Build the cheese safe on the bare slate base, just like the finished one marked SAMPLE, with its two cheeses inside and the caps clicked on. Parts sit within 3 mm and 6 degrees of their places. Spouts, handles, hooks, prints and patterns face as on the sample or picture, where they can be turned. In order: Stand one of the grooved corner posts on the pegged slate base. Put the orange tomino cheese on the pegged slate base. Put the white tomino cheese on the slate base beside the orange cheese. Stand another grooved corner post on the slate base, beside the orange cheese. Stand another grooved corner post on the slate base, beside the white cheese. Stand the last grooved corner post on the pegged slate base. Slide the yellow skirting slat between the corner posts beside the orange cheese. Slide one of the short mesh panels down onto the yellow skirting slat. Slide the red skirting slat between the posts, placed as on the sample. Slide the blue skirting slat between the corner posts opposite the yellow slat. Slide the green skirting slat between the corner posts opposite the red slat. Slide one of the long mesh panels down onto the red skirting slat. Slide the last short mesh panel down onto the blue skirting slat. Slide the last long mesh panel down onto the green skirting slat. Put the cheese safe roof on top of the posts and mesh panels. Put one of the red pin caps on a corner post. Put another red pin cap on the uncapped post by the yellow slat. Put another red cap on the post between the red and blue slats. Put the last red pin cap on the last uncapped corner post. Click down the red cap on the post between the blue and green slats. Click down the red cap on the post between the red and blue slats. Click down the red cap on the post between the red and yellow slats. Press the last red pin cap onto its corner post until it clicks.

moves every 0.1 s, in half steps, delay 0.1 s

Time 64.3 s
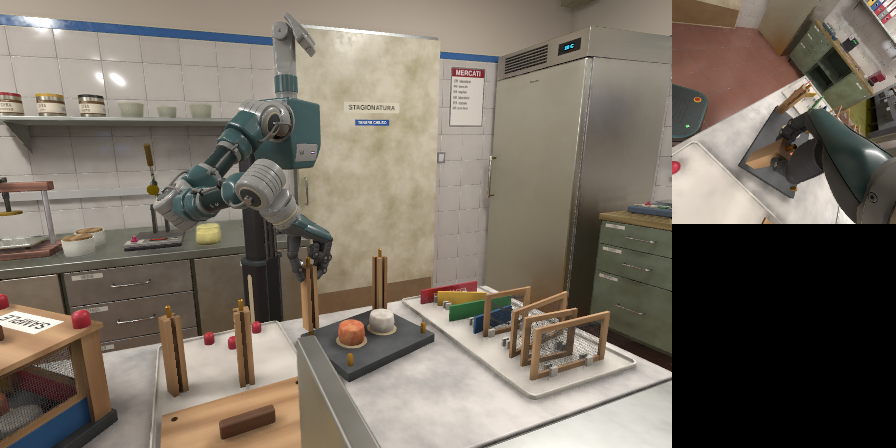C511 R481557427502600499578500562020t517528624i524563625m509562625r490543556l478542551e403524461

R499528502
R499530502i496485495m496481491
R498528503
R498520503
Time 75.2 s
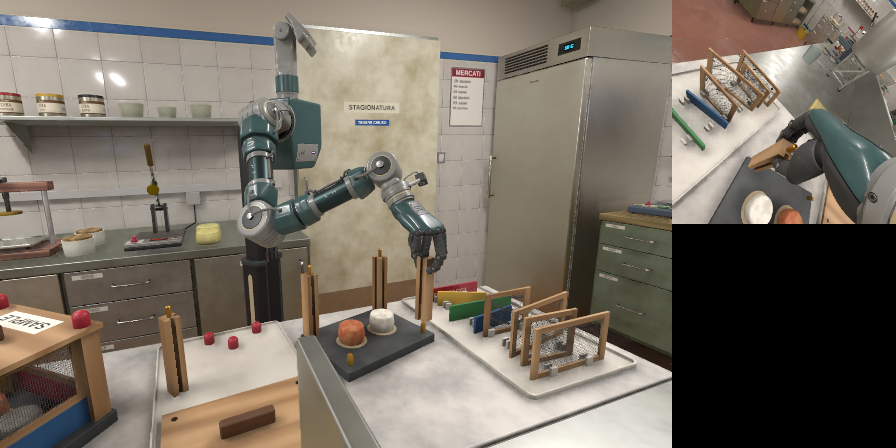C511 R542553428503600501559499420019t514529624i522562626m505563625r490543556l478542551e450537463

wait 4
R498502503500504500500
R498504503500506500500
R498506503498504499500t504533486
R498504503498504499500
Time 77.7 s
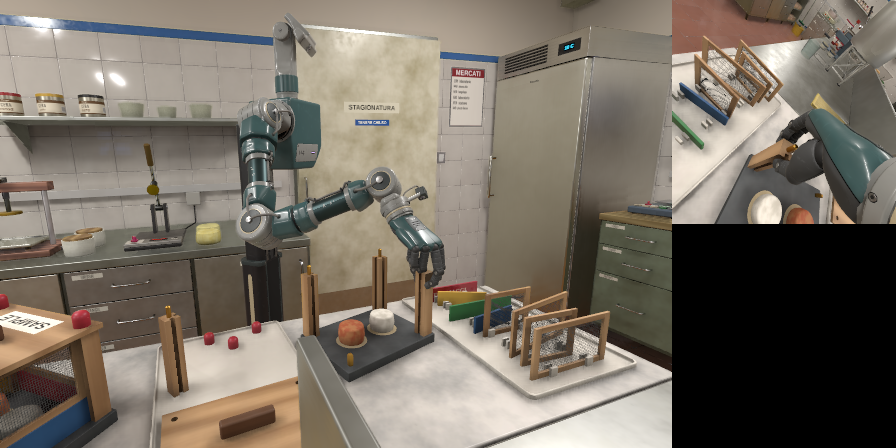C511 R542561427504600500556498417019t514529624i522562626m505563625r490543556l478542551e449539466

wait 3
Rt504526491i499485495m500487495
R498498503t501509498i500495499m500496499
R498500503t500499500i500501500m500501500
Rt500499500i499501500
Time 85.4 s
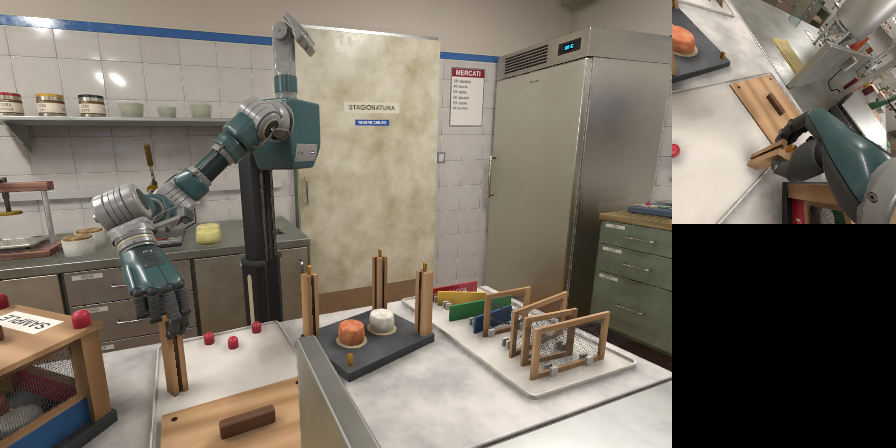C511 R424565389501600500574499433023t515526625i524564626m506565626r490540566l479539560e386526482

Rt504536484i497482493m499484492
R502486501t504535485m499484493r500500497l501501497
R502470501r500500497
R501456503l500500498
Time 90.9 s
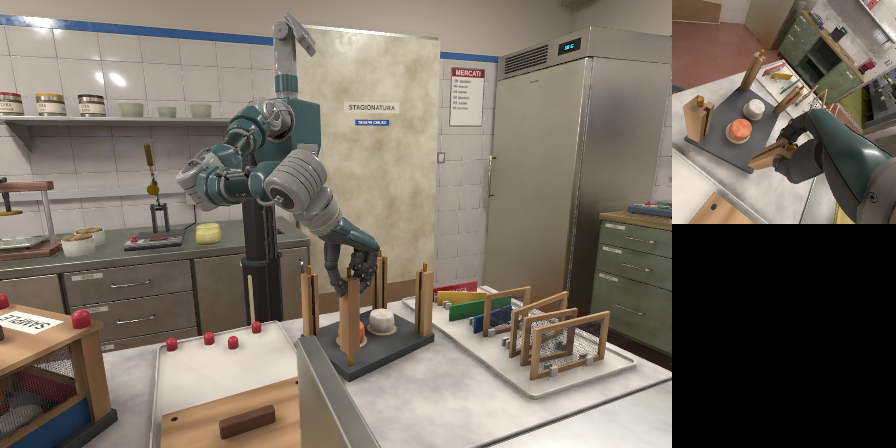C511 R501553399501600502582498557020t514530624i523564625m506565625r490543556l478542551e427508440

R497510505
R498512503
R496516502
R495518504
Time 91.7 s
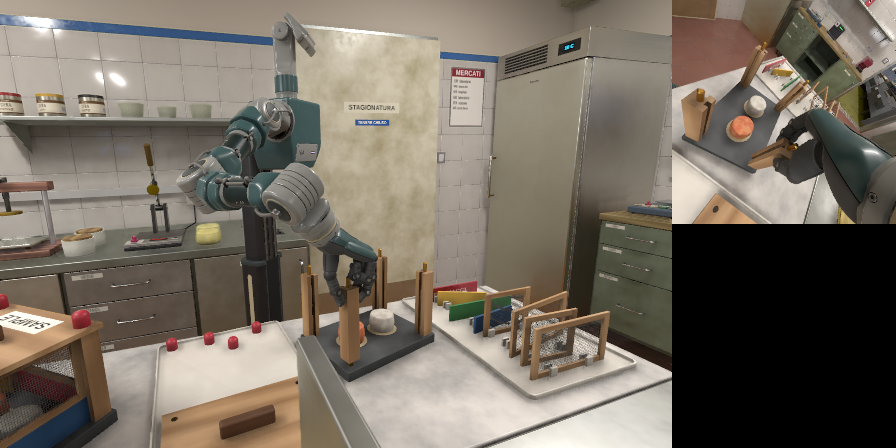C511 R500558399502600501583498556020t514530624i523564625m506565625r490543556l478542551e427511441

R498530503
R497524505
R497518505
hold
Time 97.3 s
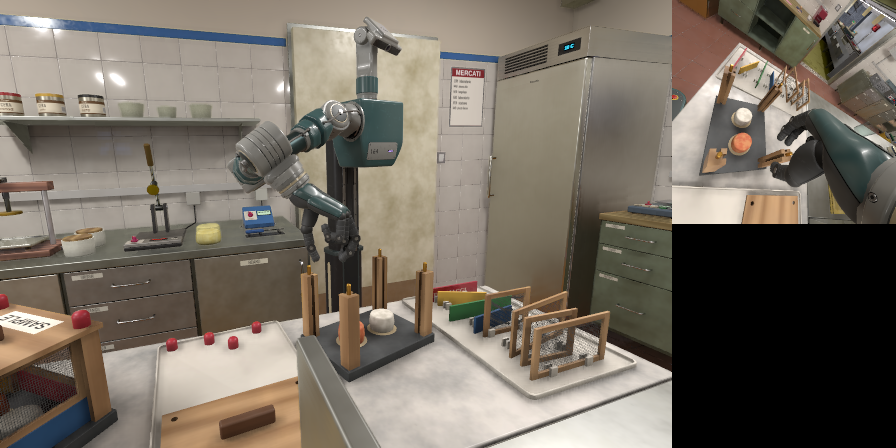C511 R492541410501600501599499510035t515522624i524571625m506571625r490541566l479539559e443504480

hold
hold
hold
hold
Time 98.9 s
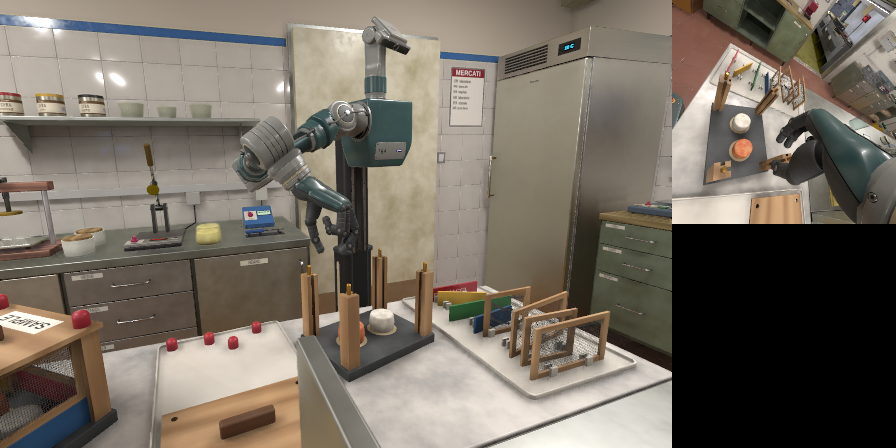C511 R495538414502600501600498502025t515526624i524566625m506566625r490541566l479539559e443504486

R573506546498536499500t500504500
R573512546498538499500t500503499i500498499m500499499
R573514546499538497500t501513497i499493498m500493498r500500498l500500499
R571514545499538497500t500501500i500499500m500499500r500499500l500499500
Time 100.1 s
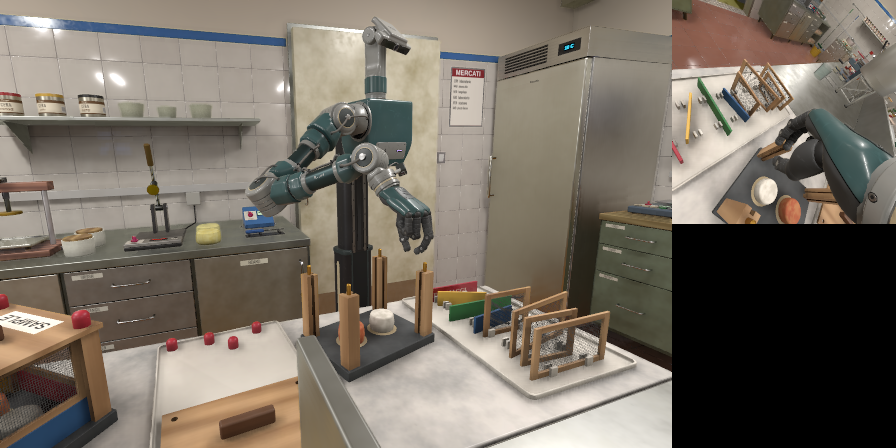C511 R540548443503600498569497428015t515532625i524562625m506562625r490541566l478539560e450524496

R569524544497540501500
R569526544497540501500
R567528543497538501500
R566530542497538501500
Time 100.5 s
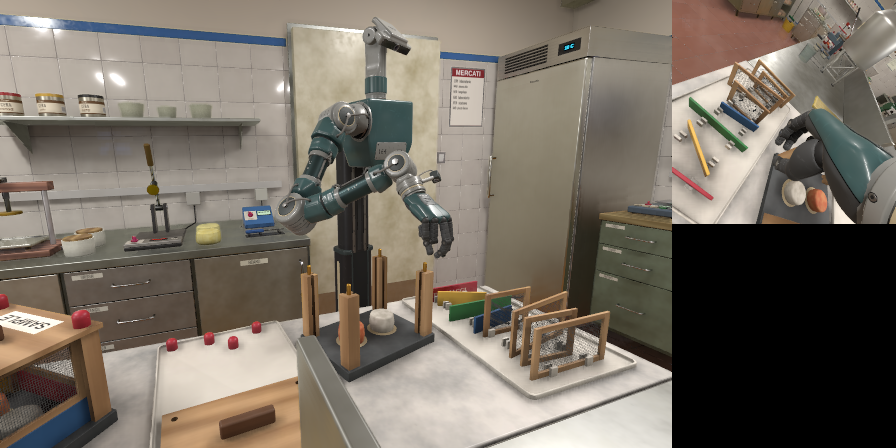C511 R555553452502600496545496411016t515532625i524562625m506562625r490541566l478539560e470538499

R566534542498538499500
R564536541497538501500
R562540540499538502500
R558546540499536502500e577518535
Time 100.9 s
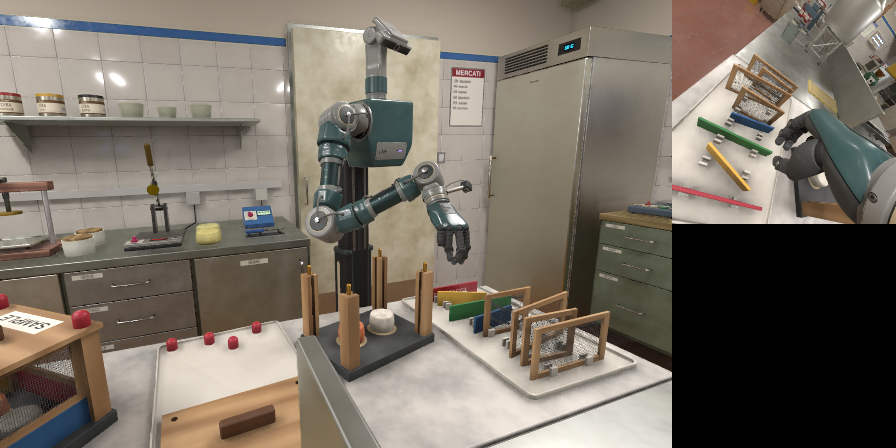C511 R569560460501600495518495402016t515532625i524562625m506562625r490541566l478539560e490547506

R554552538497534501500e566512533
R543558529497526501500
R531560521498516499500
R517550515500508500500
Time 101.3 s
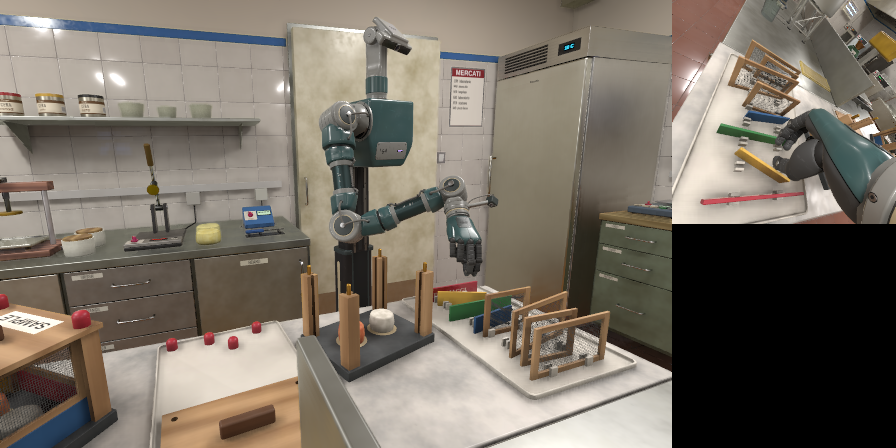C511 R581572467499600494494494400016t515532625i524562625m506562625r490541566l478539560e505550514

R505532508
R501516503
hold
hold
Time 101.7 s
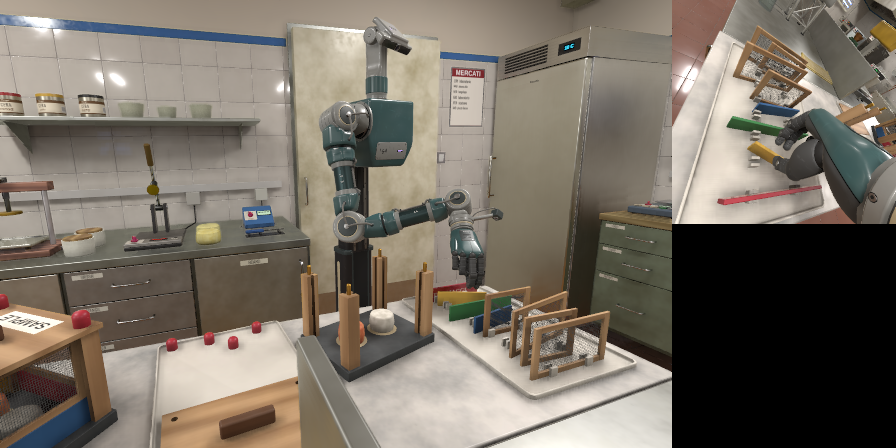C511 R583579469499600494490494401016t515532625i524562625m506562625r490541566l478539560e506551517

hold
R499508502499500497500
R498516499
R498522499
R500524500
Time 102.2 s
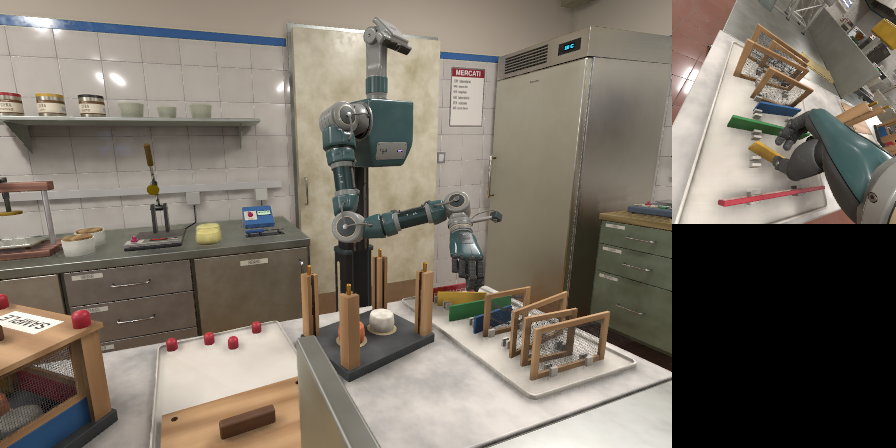C511 R582581469500600494490494401016t515532625i524562625m506562625r490541566l478539560e505551518

R501522503
R501514503
R501506503
R501502503
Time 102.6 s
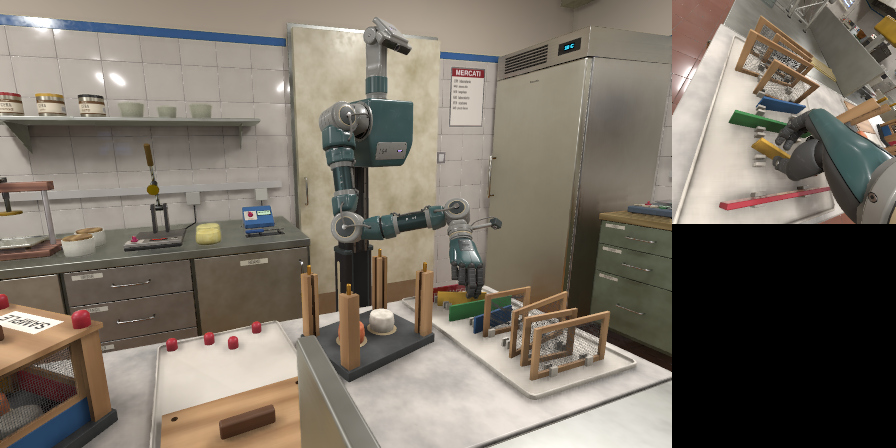C511 R582586468500600494490494401016t515532625i524562625m506562625r490541566l478539560e505552518

hold
Rt500504500i500498500m500498500
Rt500506500i500495500m500496500
Rt500506500
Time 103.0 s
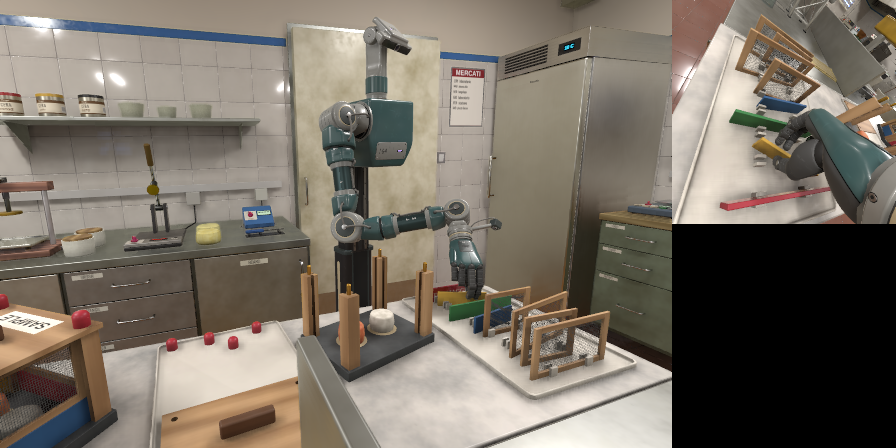C511 R582586468500600494490494401013t515533625i524561625m506561625r490541566l478539560e505552518

Rt500505500i500495500m500496500
Rt500505500i500495500m500496500
Rt500505500i500495500m500496500
Rt500500499i499500499m500498500
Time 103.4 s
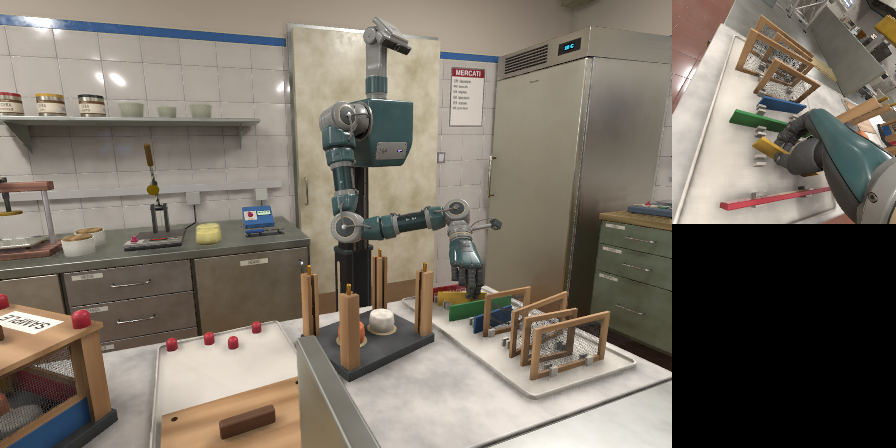C511 R582586468500600494490494401003t515538625i524556626m506557625r490541566l478539560e505552518

Rt501507498i499497499m500499499r500500499l501500499
Rt501513496i498495498m500497498r500500497l501500497
Rt502516495i499493498m500495498
R501496503i498493497m500494497r500500497l501500497
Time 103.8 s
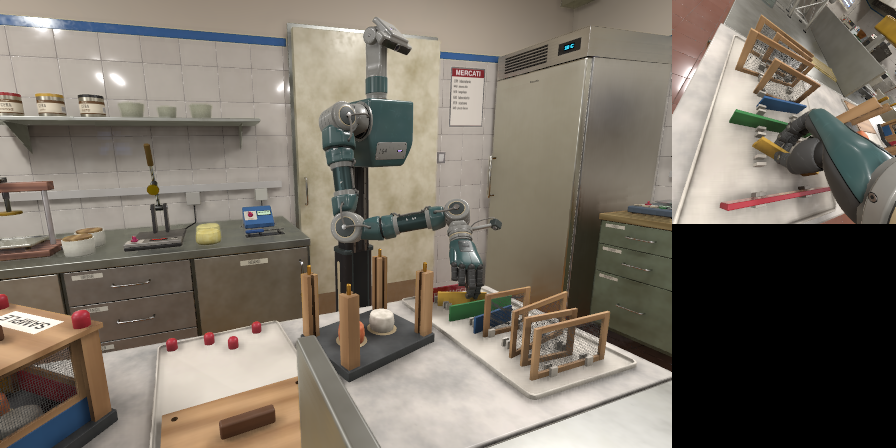C511 R582586468500600494490494401002t515540625i524556626m506556625r490541564l479539558e505552518

R501486503i498492497m499493497r500500497l501500498
R501472503l501500498
R501458503r500500497l500500498
R501452503e507496485
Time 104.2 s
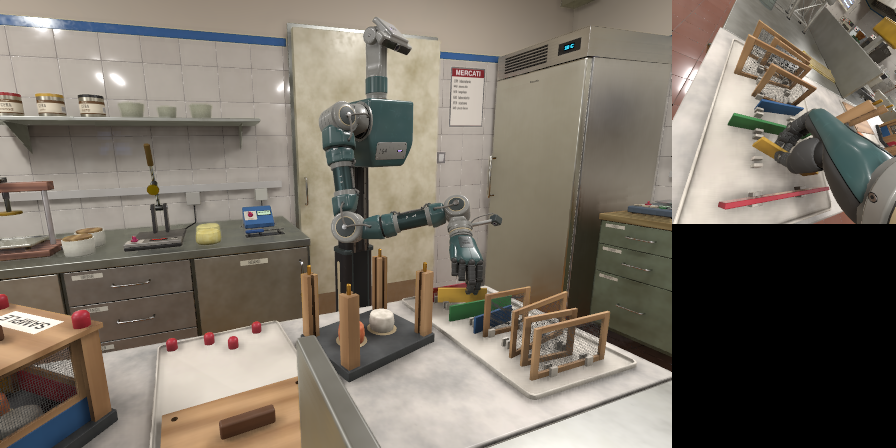C511 R582582468500600494490494401001t515540625i523556626m506556625r490540561l479539555e505552518

R501460503m500494497r500501497l500500498e507496485
R501474503e505496491
R501488503
Rt501514495r500501498l500501499
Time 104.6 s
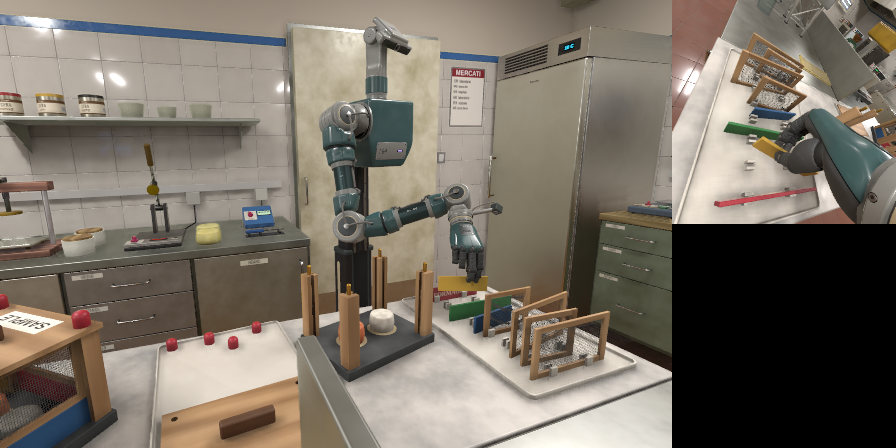C511 R582575468500600494490494401001t515540625i523556626m506556625r490541558l479539553e506551516

hold
hold
Rr499501499l500501499
hold
R501500503
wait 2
R501484503
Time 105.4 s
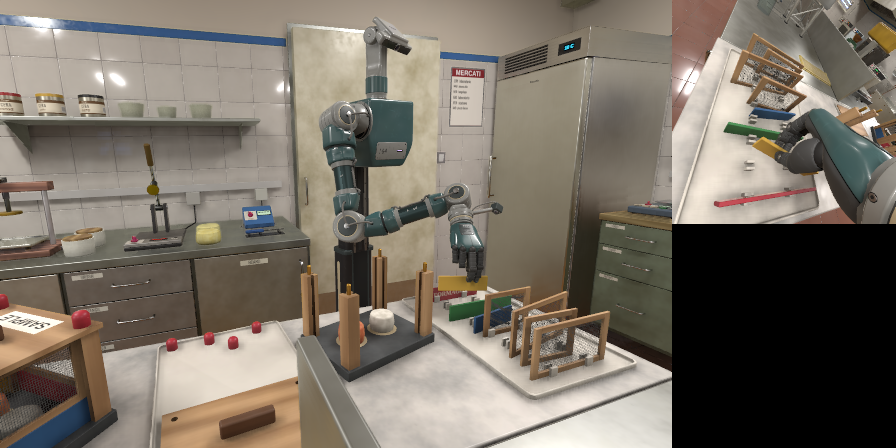C511 R582575468500600494490494401001t514540625i523556626m506556625r490542556l478541551e506551516

R497464501500502500500
R490444494501506498500
R478430487503510499500
R462424474503516499500
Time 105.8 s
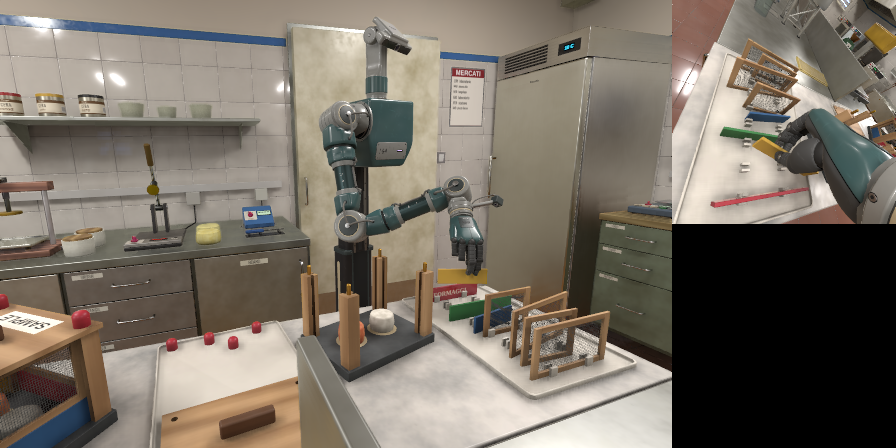C511 R581568467501600494488495401001t514540625i523556626m506556625r490542556l478541551e508550515

R446426465504520500500
R435432456504524500500e519498500
R428442452504524500500e540506534
R424454452505524499500e547504538
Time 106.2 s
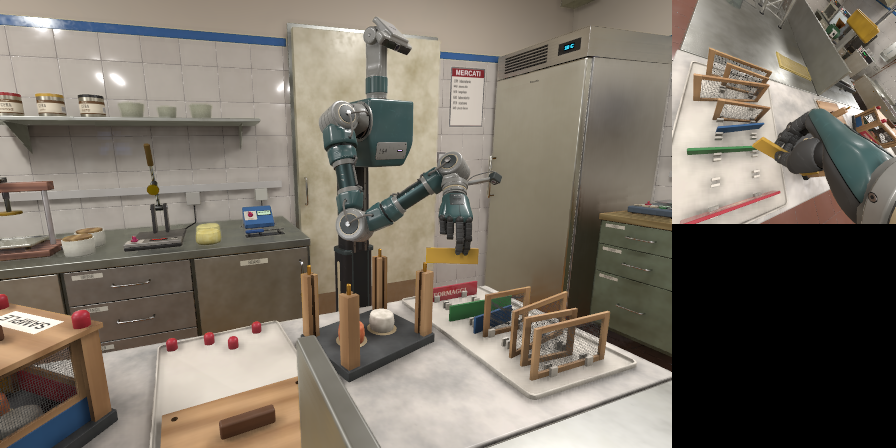C511 R570553460501600498474498403001t514540625i523556626m506556625r490542556l478541551e510549511

R418462450504524500500e540498522
R415468447504524500500e534492502
R415472444504524500500e529488487
R415474444504526500500e522486476
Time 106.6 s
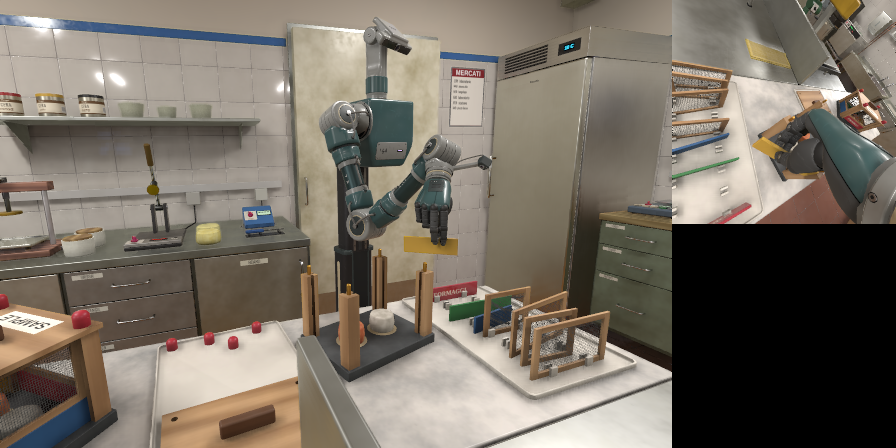C511 R553544448502600502458503409001t514540625i523556626m506556625r490542556l478541551e519549516

R415476444503526499500e514484466
R414480445504524498500e506482459
R412480444504524498500e498480452
R412482444504524498500e490478447
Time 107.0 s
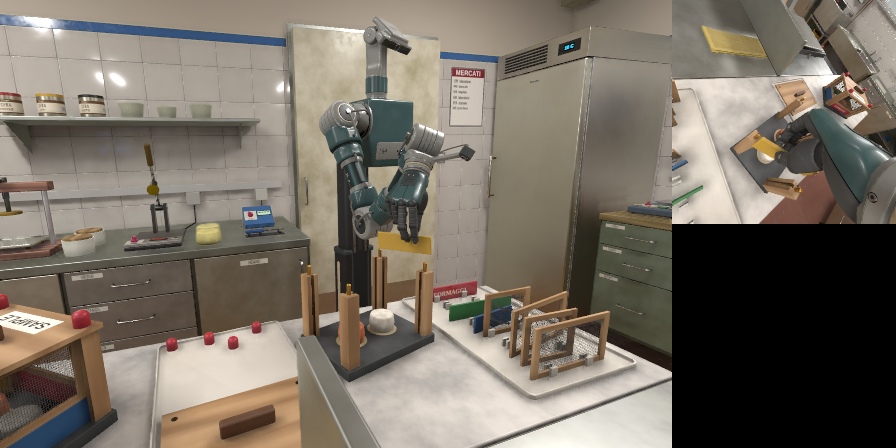C511 R534539436505600506442507419001t514540625i523556626m506556625r490542556l478541551e522545510

R414484445503524499500e482478445
R414486445503524499500
R412486444502524497500
R412490444502524497500
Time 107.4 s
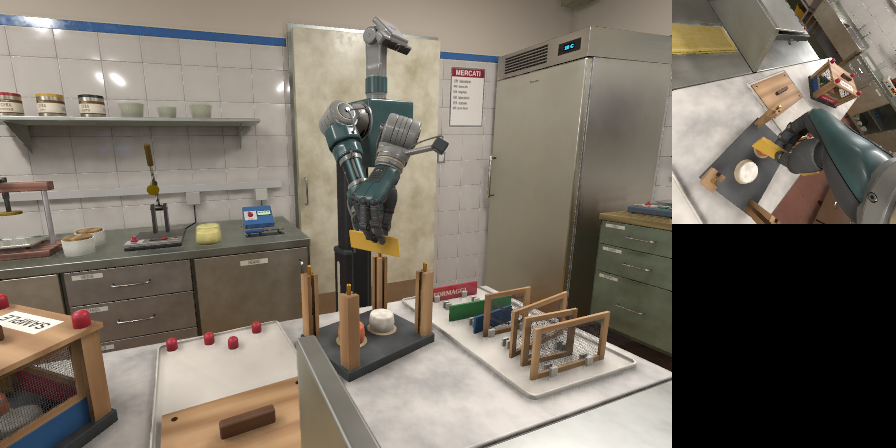C511 R516536423508599508428511431001t514540625i523556626m506556625r490542556l478541551e519540498

R414498448502522497500
R426508455501518498500
R440518464500510500500
R463528480500504500500i499493498m500493497r500501499l500501500
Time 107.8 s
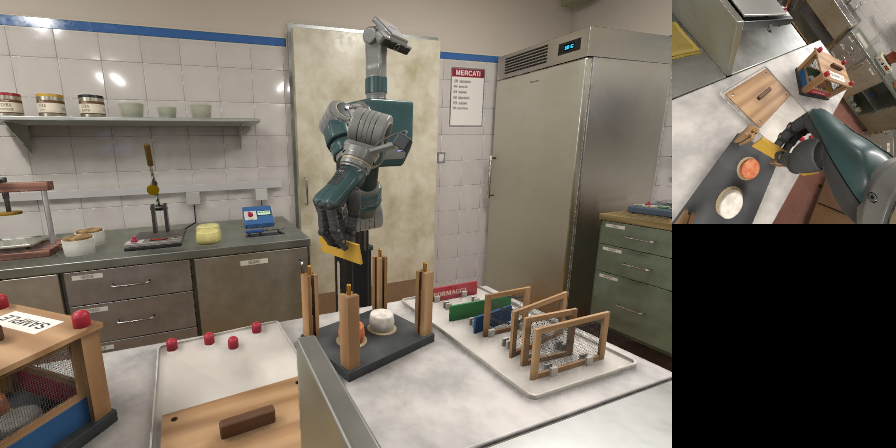C511 R498536411512599509419515444001t514540625i523556626m506556625r490542556l478541551e513535488

R484536492
R497534501
R501526503
hold
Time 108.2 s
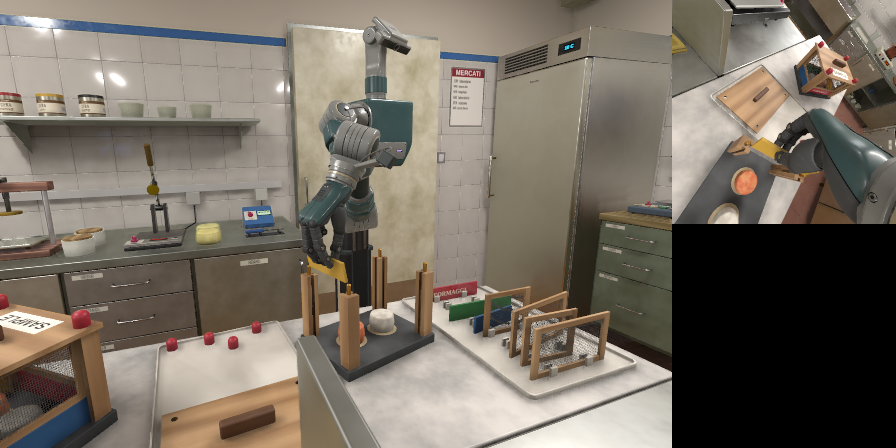C511 R492544408512599509418515445001t515540625i524555626m507556625r490543556l478542551e511535488

R501504503
hold
hold
hold
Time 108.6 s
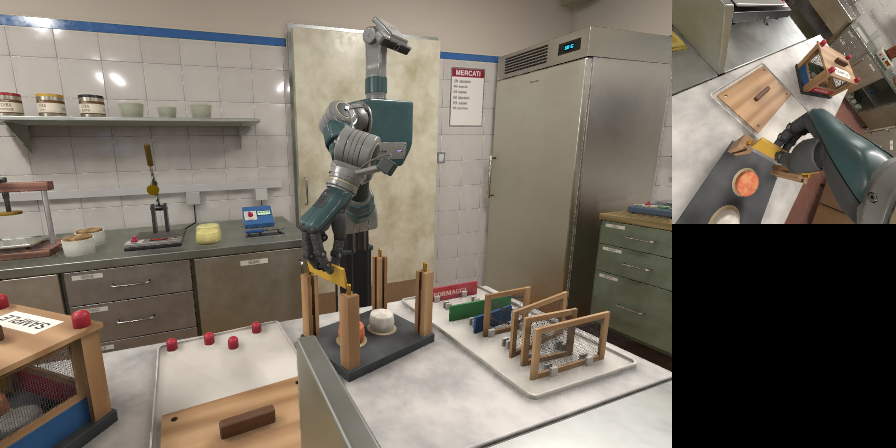C511 R492546408512599509418515445001t515540625i524555626m507556625r490543556l478542551e511536489

hold
R501496505
hold
R501496503
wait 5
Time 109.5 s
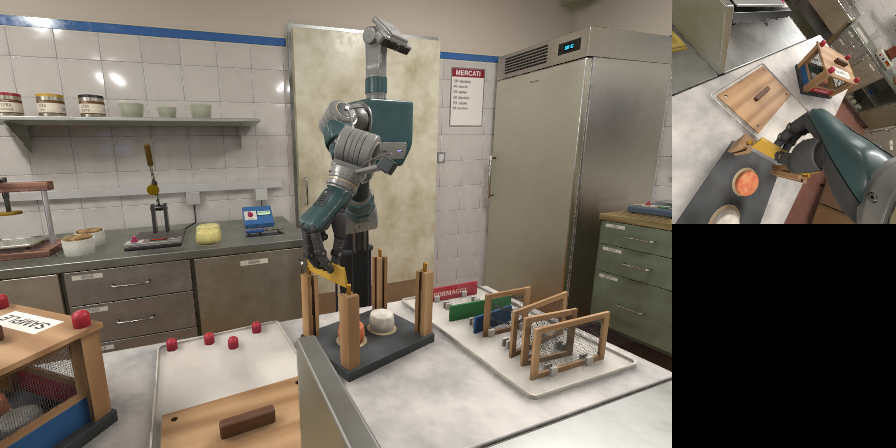C511 R492545408512599509418515445001t515540625i524555626m507556625r490543556l478542551e511536489

hold
R500504504500502500500
R500510504
R500512504500502500500
R501508503
R499504502
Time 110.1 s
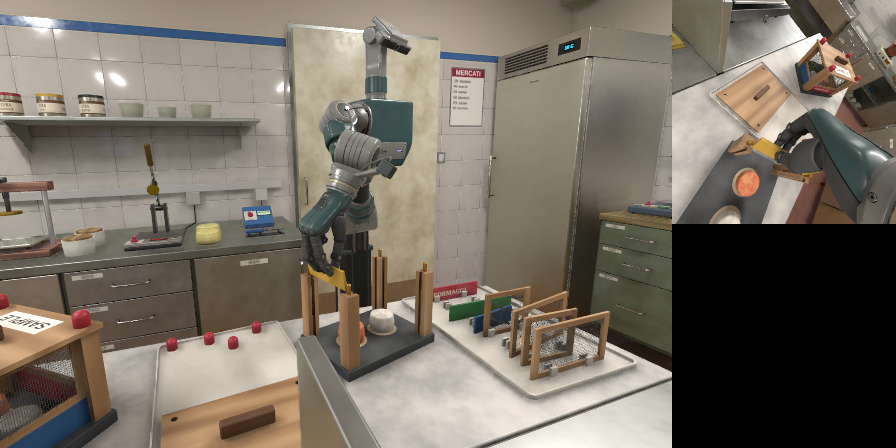C511 R492547408512599509417515446001t515540625i524555626m507556625r490543556l478542551e511537490

R501502503498500503500
R505504508490500513500
R508506510487500518500
R508504510490500513500
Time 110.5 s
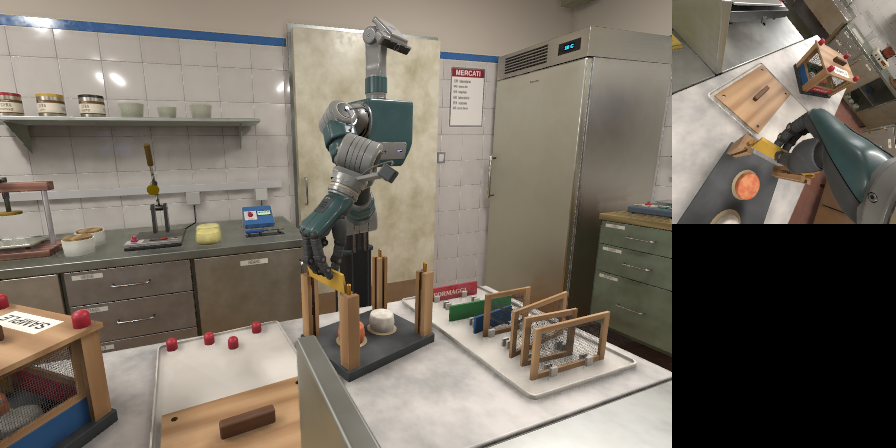C511 R492548408510599507417513446001t515540625i524555626m507556625r490543556l478542551e511538492

R504500505
hold
hold
hold
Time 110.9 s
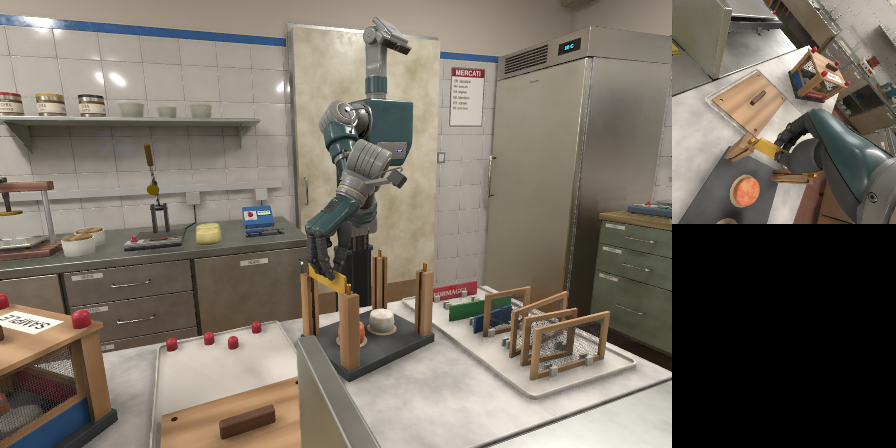C511 R493549408503600502416503446001t515540625i524555626m507556625r490543556l478542551e511540495

R504502505495500504500
R505508508491502506500
R505514508491502506500t503514495m499493496
R504518505495502504500
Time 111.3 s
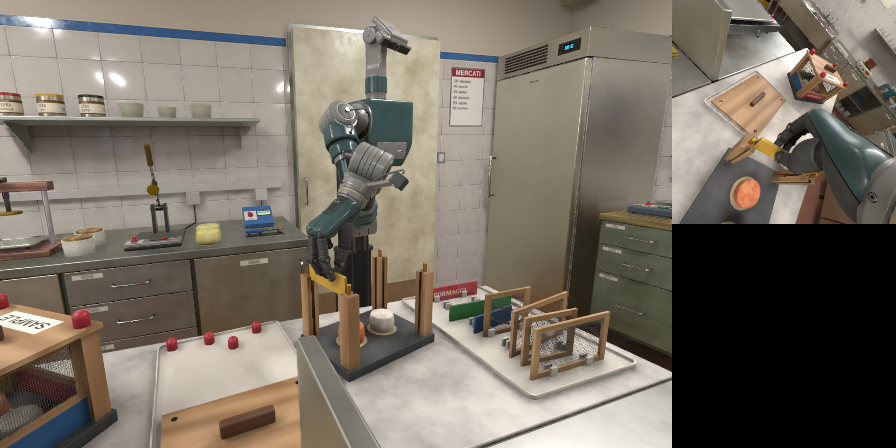C511 R493550408501600499416500446001t515540625i524555626m507556625r490543556l478542551e511541497

R502528504
R502542504499500502500
R502548504e487512518
R500548504e473512514
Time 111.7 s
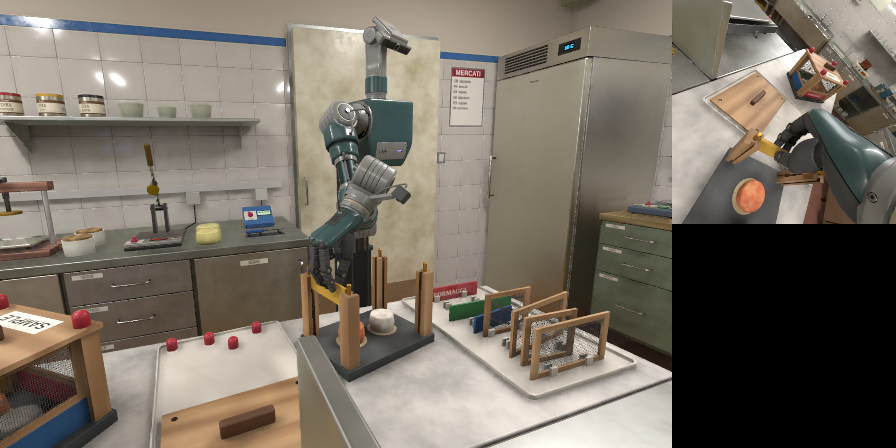C511 R494557409498600497415497447001t515540625i524555626m506556625r490543556l478542551e511544500

R498552503e464510513
R501554503e461508511
R501554503e462506509
R500552504e464506506
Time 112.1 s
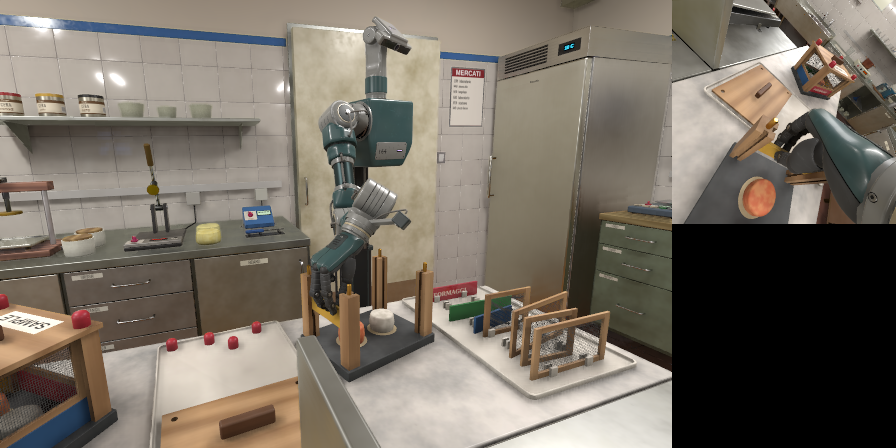C511 R494568409498600496415496447001t515540625i524555626m506556625r490543556l478542551e504546503

R500548504e466504505
R501544503e479502504
R501534503
R501520503
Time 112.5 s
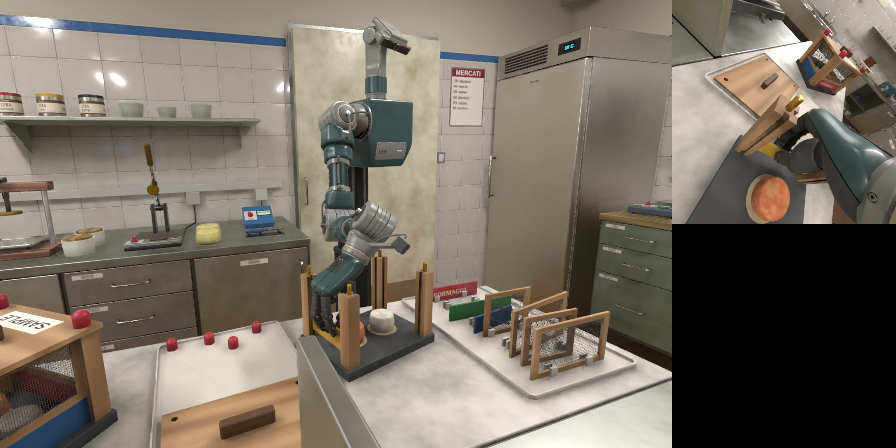C511 R494578409498600496415496447001t515540625i524555626m506556625r490543556l478542551e497547505

R501508503
hold
hold
hold
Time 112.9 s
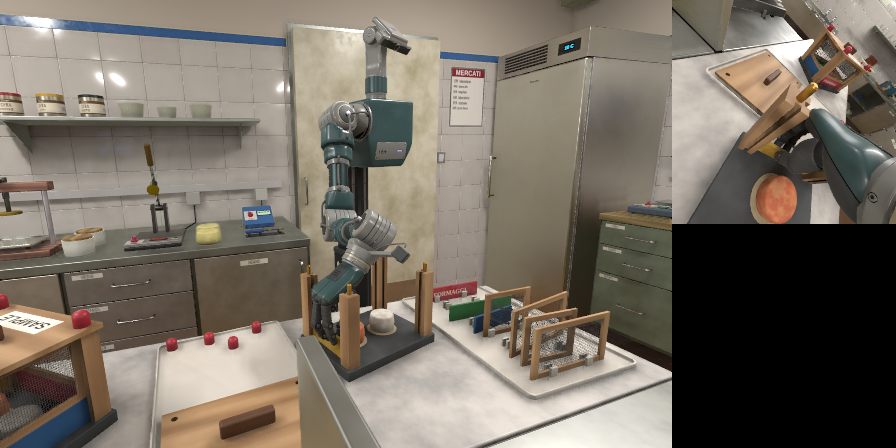C511 R494582409498600496415496447001t515540625i524555626m506556625r490543556l478542551e497547506

Rt501507498i499497499m500497499
R501500503t500501500i500499500m500499500
Rt500499500i500501500m500501500
Rt500499500i500502500m500502500
Rt500498500i500503500m500503500
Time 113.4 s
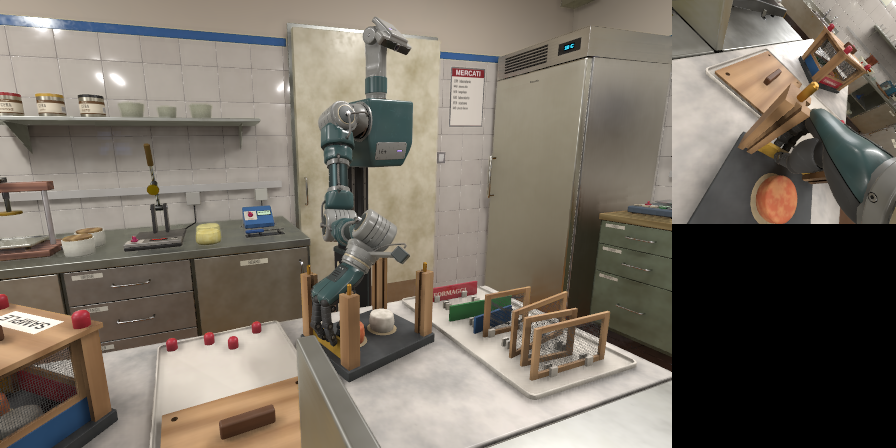C511 R494582409498600496415496447004t515538625i524556626m506557625r490543556l478542551e497547506

Rt500498500i500503500m500503500
Rt500495500i500504500m500504500r500498504l501498502
Rt500496499i500502499m500502500r500499503l500499503
Rm500499500r500498507l501498505
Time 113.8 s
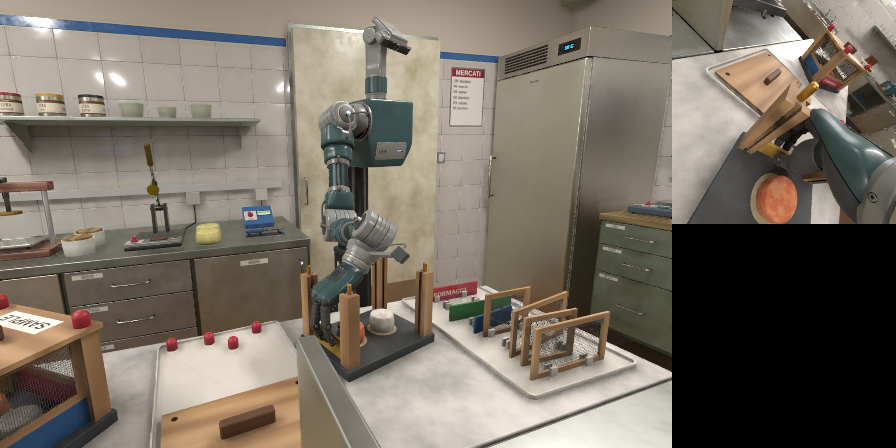C511 R494582409498600496415496447010t515536625i524560626m506561625r490543556l478542551e497547506

R501494503m500499500r500500504l500499503
R501480503t500498500i500502500m500501500r500500504
R503464507r500500502l500500502
R512454519500496500500r500500502
